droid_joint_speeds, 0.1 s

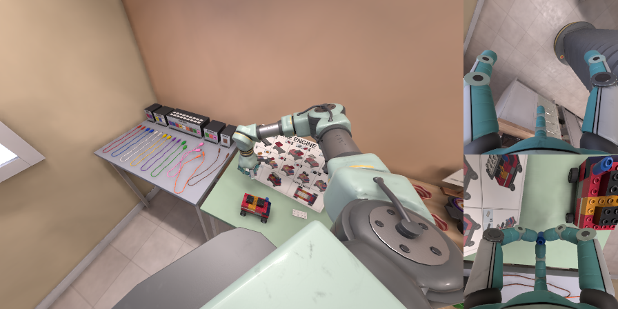R joints 82 52 -109 95 -125 92 101, 443 -364 111, -16 -14 -98, -14 98 -12, 13, tips 0 -15 132, 13 6 133, -12 7 132. L joints 128 86 -94 131 -127 150 -88, 268 408 429, 0 0 -100, 26 -97 0, 142, tips 0 82 147, 71 -41 147, -71 -41 147. Torso joints 467. Base. Head -31 45. Camera 92 -41 725, 60 -36 -71, -51 -86 0

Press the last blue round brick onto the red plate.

[0.00, -0.01, 0.00, -0.02, 0.00, 0.00, -0.01, 1.00, 0.000, 0.000, 0.000, 0.000, 0.000, 0.000, 0.000, 0.000, 0.000, -0.01, 0.00, -0.01, -0.02, -0.01, -0.01, -0.01, 0.00, 0.000, 0.000, 0.000, 0.000, 0.000, 0.000, 0.000, 0.000, 0.000, 0.000, -0.189, -0.188, 0.37, 0.00, 0.00]
